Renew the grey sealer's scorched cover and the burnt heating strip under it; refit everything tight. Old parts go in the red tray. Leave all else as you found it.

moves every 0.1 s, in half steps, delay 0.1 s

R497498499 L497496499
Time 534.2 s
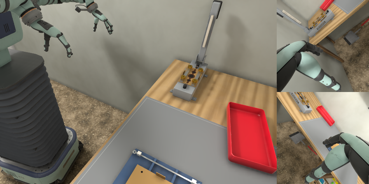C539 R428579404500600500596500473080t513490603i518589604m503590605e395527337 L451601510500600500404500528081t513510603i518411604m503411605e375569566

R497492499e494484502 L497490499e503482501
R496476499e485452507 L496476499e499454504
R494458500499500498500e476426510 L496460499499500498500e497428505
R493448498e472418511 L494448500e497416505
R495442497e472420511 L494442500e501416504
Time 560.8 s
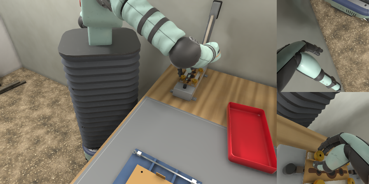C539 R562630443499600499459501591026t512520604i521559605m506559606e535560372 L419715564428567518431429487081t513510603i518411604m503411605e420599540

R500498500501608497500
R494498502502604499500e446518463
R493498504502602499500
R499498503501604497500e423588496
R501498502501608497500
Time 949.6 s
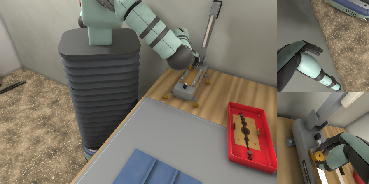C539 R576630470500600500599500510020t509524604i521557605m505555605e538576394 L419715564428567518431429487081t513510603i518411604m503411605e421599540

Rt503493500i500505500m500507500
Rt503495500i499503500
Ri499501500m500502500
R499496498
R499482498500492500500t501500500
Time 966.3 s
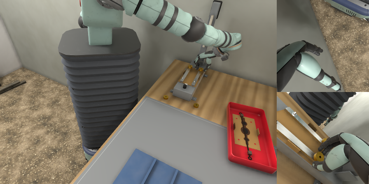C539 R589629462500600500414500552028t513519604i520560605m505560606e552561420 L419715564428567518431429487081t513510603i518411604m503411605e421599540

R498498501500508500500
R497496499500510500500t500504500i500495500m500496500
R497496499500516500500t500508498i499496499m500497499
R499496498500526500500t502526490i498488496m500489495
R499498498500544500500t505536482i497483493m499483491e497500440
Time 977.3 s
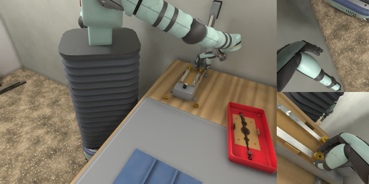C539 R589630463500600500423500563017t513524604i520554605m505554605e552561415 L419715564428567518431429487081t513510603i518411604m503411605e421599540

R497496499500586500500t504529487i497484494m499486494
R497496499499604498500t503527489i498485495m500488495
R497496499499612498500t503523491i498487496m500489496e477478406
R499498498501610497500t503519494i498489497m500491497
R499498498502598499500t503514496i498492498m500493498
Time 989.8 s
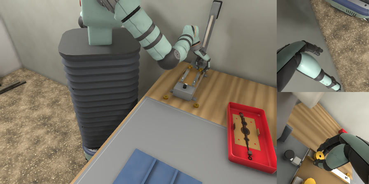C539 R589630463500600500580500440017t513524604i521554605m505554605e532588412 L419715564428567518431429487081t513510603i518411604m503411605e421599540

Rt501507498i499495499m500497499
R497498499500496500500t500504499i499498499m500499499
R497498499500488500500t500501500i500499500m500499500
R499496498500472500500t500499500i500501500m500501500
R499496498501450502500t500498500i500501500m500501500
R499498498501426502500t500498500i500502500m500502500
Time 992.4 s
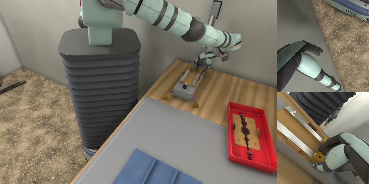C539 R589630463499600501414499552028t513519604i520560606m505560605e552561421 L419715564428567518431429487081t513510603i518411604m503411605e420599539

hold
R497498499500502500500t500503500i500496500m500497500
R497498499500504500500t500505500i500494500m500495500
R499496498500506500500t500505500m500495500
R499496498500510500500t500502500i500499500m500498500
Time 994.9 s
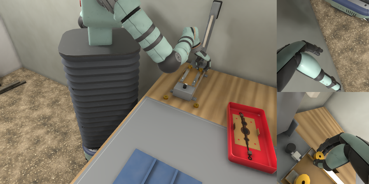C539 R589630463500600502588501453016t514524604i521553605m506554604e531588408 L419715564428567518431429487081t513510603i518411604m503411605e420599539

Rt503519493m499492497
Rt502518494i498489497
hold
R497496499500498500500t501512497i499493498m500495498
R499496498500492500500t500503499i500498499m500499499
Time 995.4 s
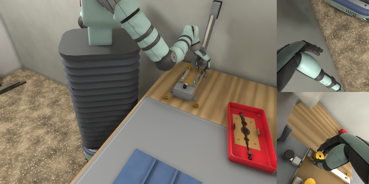C539 R589630463500600500580500440017t514525604i520554605m505554605e530590414 L419715564428567518431429487081t513510603i518411604m503411605e420599539

R499498498500478500500t500499500i500500499m500501500e511486471
R497496499500456500500t500499500i500501500m500502500
R499496498500432500500t500498500i500502500m500502500
R499498498501408502500t500498500i500502500m500502500
R499498498501390502500t500497500i500503500m500503500e529430402
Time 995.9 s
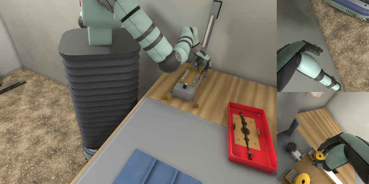C539 R589630463501600500595499469021t515522604i520556605m505556605e533586403 L419715564428567518431429487081t513510603i518411604m503411605e421599540

R499496498501384502500m500502500
R499496498501386502500t499498500
R499496498503392501500
R498496501503400503500m501501500e544410485
R502494499503408501500
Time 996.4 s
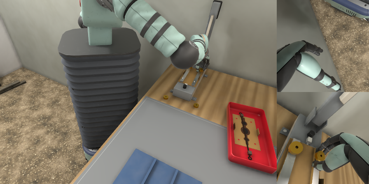C539 R589630463500600498575501567027t514519604i520559605m505559605e540566384 L419715564428567518431429487081t513510603i518411604m503411605e421599539

R506494498502416499500e525466517
R506494498500416500500
R500494500501402502500t499500500
R497496503503388501500
R497496505503382501500
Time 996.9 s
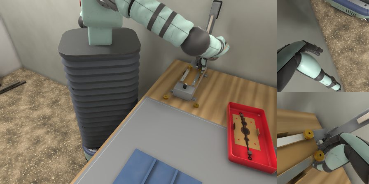C539 R589630462500600498498502600028t513519604i520559605m506560605e547560390 L419715564428567518431429487081t513510603i518411604m503411605e421599540

R499496503501386502500
R499494503500402500500
R497494503498426501500
R498494501497458499500
R497496499
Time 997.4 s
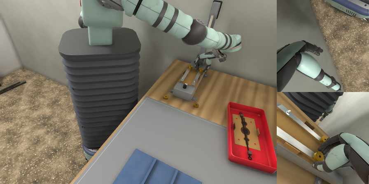C539 R589630463499600501418499557028t513519604i520559605m506560605e552561418 L420715564428567518431429488081t513510603i518411604m503411605e421599539

hold
hold
Rt500502500i500497500m500498500
R500496500498504501500t500505500i500495500m500496500
R500496500500506500500i500495500
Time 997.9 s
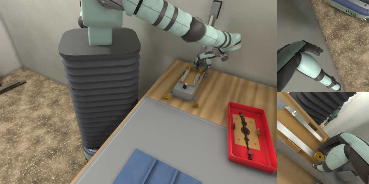C539 R589630463500600500415500552027t513519604i520559605m506559605e552561421 L419715564428567518431429487081t513510603i518411604m503411605e421599539

R497496499500510500500t500504500i500496500m500496500
R497498499500518500500t500509498i499495499m500497499
R499498498500526500500t503527489i498487495m499489495
R497498499500544500500t506539478i497480491m499483491
R497496499500564500500t506536481i497482492m499484492e491500417
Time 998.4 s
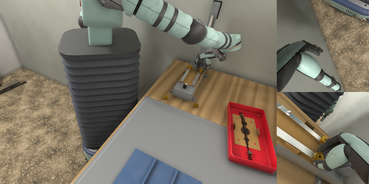C539 R589630463500600499423500564017t512524604i520554605m505554604e552562416 L419715564428567518431429487081t513510603i518411604m503411605e421599539

R497496499500586500500t505534483i496482493m499484493
R497496499499604498500t506534483
R497496499501612497500t505529486i497484494m500487494
R499498498501610497500t504524490i499486495m501490496
R500498500502598499500t503518493i499489496m501492497
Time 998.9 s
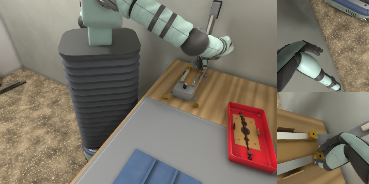C539 R589630462500600498496502600016t512526604i519554605m504554604e547560391 L419715564428567518431429487081t513510603i518411604m503411605e420599539

R496498501502586499500t502514495i499491497m500494498e487498473
R494498502502584499500t502511497i498493498m500496499e464554480
R498498501500598500500m500495498
R499498498499610498500t506515496i498492498m500492497
R499498498499616498500t507519494i498489497m500490496
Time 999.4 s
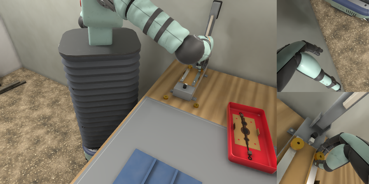C539 R589630463499600500574501567017t510524604i520554605m505555605e541565384 L420715564428567518431429487081t513510603i518411604m503411605e421599539

R499498498499616498500t507522492i498487496m500488496
R501498497497616499500
R499498498496610499500t507520493i498489496m499489496
R499498498496592499500t509519494i497490497m499491497
R498498501497568499500t511515495i498492497m499494497
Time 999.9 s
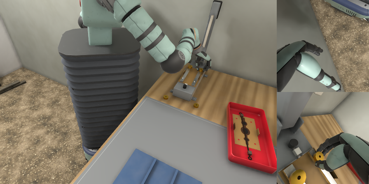C539 R589630463500600501595501467016t507525604i521553605m506554605e533585403 L419715564428567518431429487081t513510603i518411604m503411605e420599539

R497498499496536501500t511512497i498494498m500496498
R497498497496512501500t509509498i498495499m500496499
Rm500494498
Rt503512497i498494498m499492497
R496500495500498500500t501509498i499496499m499494498
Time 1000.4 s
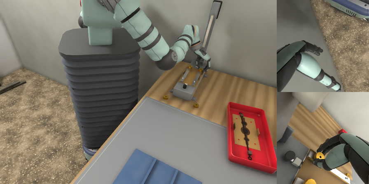C539 R590630463500600500580500440017t515524604i520553605m506556605e530590414 L419715565428567518431429488081t513510603i518411604m503411605e420599539

R496498495500490500500t500502500i500499500m500499500
R496498495499478503500t500499500i500501500m501501500
R496500495499462503500t500499500i500502500m501502500e516480453
R496500495501442502500t500498500i500502500m500503500
R497498497501422502500t500498500i500502500m500503500
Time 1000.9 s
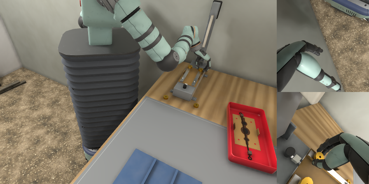C539 R589630463501600500588499453020t516523605i521554606m506557605e532588408 L419715564428567518431429488081t513510603i518411604m503411605e420599539

R499498498501408502500t499497499i500503499m500503500
R497498499501402502500e523434418
R497498497500400500500t499498500i500503500
R497498497500398500500t499499500
R499498498501400502500t498500501m499499500
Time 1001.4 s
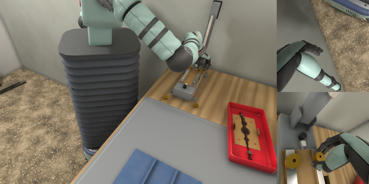C539 R589630463500600500594500534027t515519604i521558605m506560605e537573388 L419715564428567518431429487081t513510603i518411604m503411605e421599539

R499496498501404502500t498500500
R501496497501410502500i499500500
R503494497501424502500
R504494499502440499500
R500494500502464499500
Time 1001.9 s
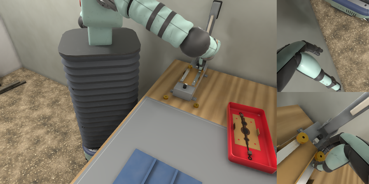C539 R589630462500600499537501593028t513519604i520559605m505559605e546557385 L419715564428567518431429487081t513510603i518411604m503411605e421599539

hold
hold
hold
R500498500500502500500t500502500i500497500m500497500
R500498500500504500500t500504500i500495500m500495500
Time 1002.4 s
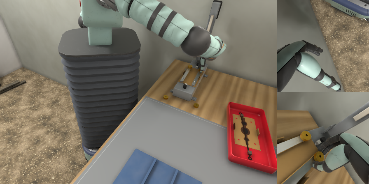C539 R589630462500600500522500598028t513519604i520559605m505559605e546557386 L419715564428567518431429487081t513510603i518411604m503411605e421599539

R498496501500506500500t500504500i500495500m500495500
R498496501500510500500t500504500i500496500
R498496501500516500500t500507498i500495498m500496498
R499496498500526500500t503525490i498487495m500487494
R499498498500540500500t505538479i497480491m499480489
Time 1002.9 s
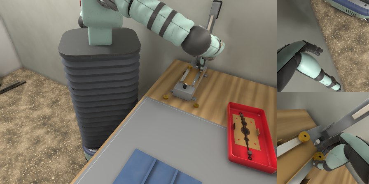C539 R589630463500600499530501595019t513523604i520554605m505555606e546557386 L419715564428567518431429487081t513510603i518411604m503411605e421599539

R497498499500554500500t506537480
R497498499500572500500t507535481i497481492m498481490
R498496501499584498500t509532484i497483493m496482491
R499496498499580498500t512527488i497487495m495484493
R499496498501564497500t514521493i498491497m495487495
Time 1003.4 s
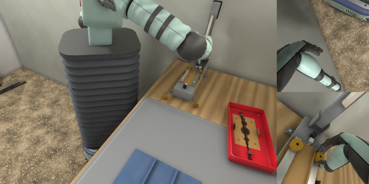C539 R589630463499600499576501565015t505526603i520552604m510555605e542563384 L419715564428567518431429487081t513510603i518411604m503411605e421599540

R499496498499536498500t516514496i498493498m498491497
Rt516509498i498495499m499495498
Rt512506499i499496499m499498499
Rt508504499i499496499m500501500
R495496504501506502500t506508498i499493498m500499500
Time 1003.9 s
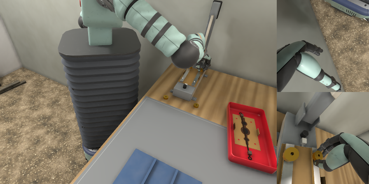C539 R590630462501600500592500539016t512524604i520555605m505552604e540569386 L419715564428567518431429487081t513510603i518411604m503411605e421599539

R497496503501530502500t506514496i498490497m500496499
R497498503500550500500t506521492i498487495m500491496
R497498503500538500500t507525490i498486495m500490496
Rt505526490i498485495m500489495
Rt505526489m500488495
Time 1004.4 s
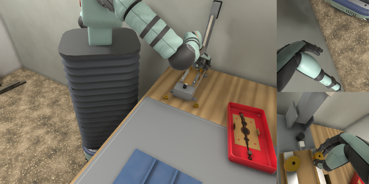C539 R589630463500600500599500515016t514524604i520554605m505553605e539573390 L419715564428567518431429487081t513510603i518411604m503411605e421599539

hold
Rt504519494i497490497m500491497
Rt501506499i499497499m500497499
Rt500499500i500500499m499500500
Rt500499500i500501500m500501500
Rt501498500i500502500m500502500
Rt501498500i500502500m500502500
Rt501495500i500505500m500506500
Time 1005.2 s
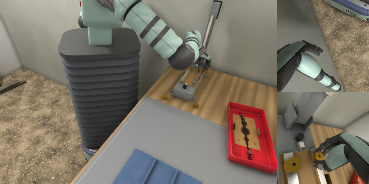C539 R589630463500600500599500514020t513522604i521555605m505555605e539574391 L419715564428567518431429487081t513510603i518411604m503411605e421599539

Rt500496500i499505500m500506500
Rt499497500m500504500
hold
R499494498
R497476499
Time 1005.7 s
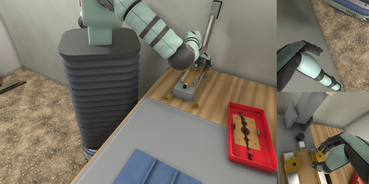C539 R589630463500600500599500514030t513518604i520561605m505561605e539574391 L419715564428567518431429487081t513510603i518411604m503411605e421599540

R496458495500498500500
R490462470500494500500
R482474441500494500500
R474490416500494500500
R469500401
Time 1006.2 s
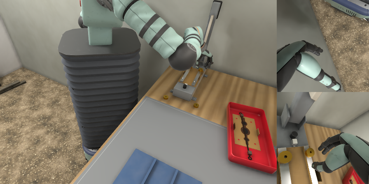C539 R587623456500600500599500517031t513517604i520561605m505561605e537570382 L419715564428567518431429488081t513510603i518411604m503411605e421599539

R468506397500496500500
R468506399500494500500e448452420
R468506399498494501500
R468506399499494503500
R470510403501494502500
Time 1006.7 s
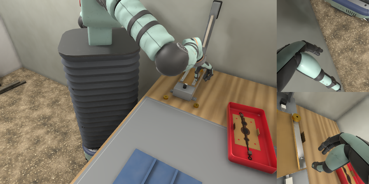C539 R579625428501600500598499522031t513517604i520561605m505561605e523559360 L419715564428567518431429487081t513510603i518411604m503411605e421599539

R473518412500496500500
R482538441500496500500
R490556470498496501500
R496552489
R499540498500498500500
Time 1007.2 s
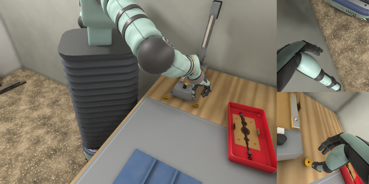C539 R573633409500600500596500527031t513517604i520561605m505561605e512553351 L419715564428567518431429487081t513510603i518411604m503411605e421599540

R501520502
hold
hold
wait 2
R501498502
R501498504
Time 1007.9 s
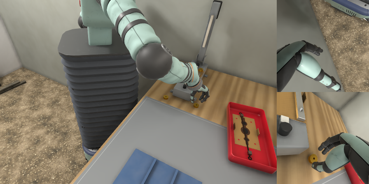C539 R573639408500600500596500527031t513517604i520561605m505561605e511556352 L419715564428567518431429487081t513510603i518411604m503411605e421599539

hold
hold
hold
R500512500
R499528498
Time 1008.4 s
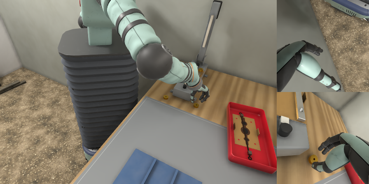C539 R573639409500600500596500527031t513517604i520561605m505561605e512557352 L419715564428567518431429487081t513510603i518411604m503411605e421599539

R499530498
R500524500e504512507
R501512502e504506505
R501502502
R498498501
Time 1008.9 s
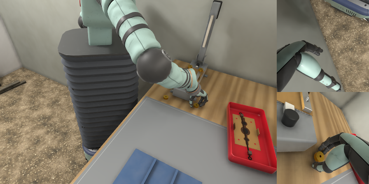C539 R573646409500600500596500527031t513517604i520561605m505561605e512561354 L419715564428567518431429487081t513510603i518411604m503411605e421599539

hold
Rt500503500i500498500m500497500
Rt500505500i500496500m500495500
Ri500496500m500495500
Rt500504500i500495500m500495500
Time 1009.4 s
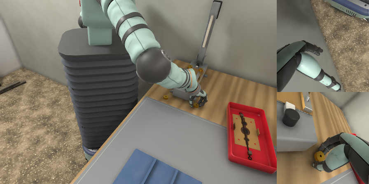C539 R573646409500600500596500527025t513521604i520558605m505558605e512561354 L419715564428567518431429487081t513510603i518411604m503411605e421599540

Rt500504500i500496500
Rt500503499i499499500m500498499
Rt500509498i499497499m500496498
Rt501512496i499496498m500494497
R500494500500498500500
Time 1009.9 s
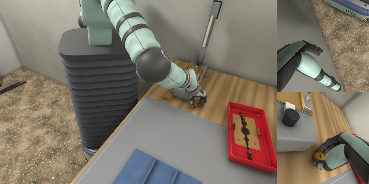C539 R573646409500600500596500527019t513524604i520555605m505555605e512561354 L419715564428567518431429487081t513510603i518411604m503411605e421599540

R500474500500482500500t501513497i499494499m500493498
R501452502500462500500
R499428504498442501500t501513496i499493498m500492497
R500418506501430502500t501515495i499492497m500491496
R502436506501442502500t501517494m500490496
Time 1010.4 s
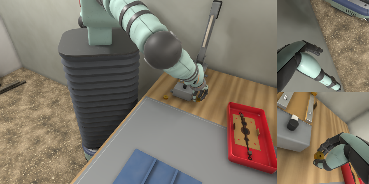C539 R573635409500600499582501558017t513524604i520554605m505555605e516548352 L419715564428567518431429487081t513510603i518411604m503411605e421599540

R502462506502462499500m500491497
R497480511503470501500
R499484511501472502500
R502480506500474500500
R503476503497472499500
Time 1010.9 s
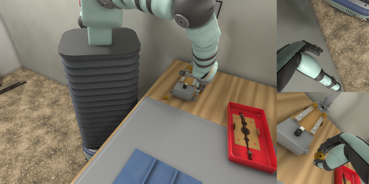C539 R573627411500600501557499582017t513525604i520555605m506555605e531525360 L419715564428567518431429487081t513510603i518411604m503411605e421599540

R503482514497456499500e551460563
R502488525498436501500e544480557
R500492532499422503500e544496557
R499496536499414503500e541508560
R501498540498408501500e536524551
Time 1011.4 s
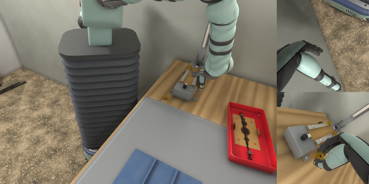C539 R574624416500600500505500600017t513525604i520555605m506555605e545516376 L419715564428567518431429487081t513510603i518411604m503411605e420599539

R501498542500406500500e529534543
R501498540500406500500e527540544
R500498538498406501500e523542543
R500498538498406501500e522546547
R502498537500406500500e524532566
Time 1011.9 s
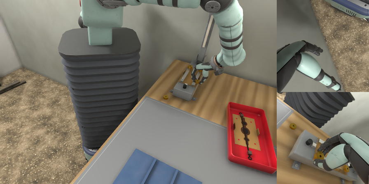C539 R574624427500600500426500567017t513525604i520555605m506555605e553524389 L419715564428567518431429487081t513510603i518411604m503411605e421599540

R502498537499408498500
R501498535499412498500
R499502528500422500500e513516565
R499508517500440500500
R499510504500462500500
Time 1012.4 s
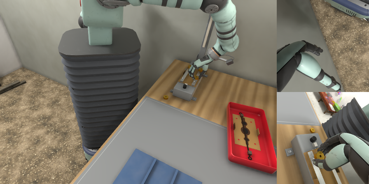C539 R575625436500600500400500493017t513525604i520555605m506555605e558530408 L419715564428567518431429488081t513510603i518411604m503411605e421599539

R497504499499482498500
hold
hold
Rt500516495m499490496
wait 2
R497496497
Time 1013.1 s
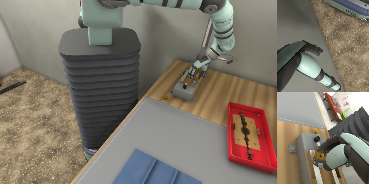C539 R575627437500600500402500481017t513525604i520554605m505555605e559532412 L419715564428567518431429487081t513510603i518411604m503411605e420599539

hold
hold
hold
R498500501t502520493i499491498m500489495
R496502501t503526489i498488496m500486493
R496504501m500485493
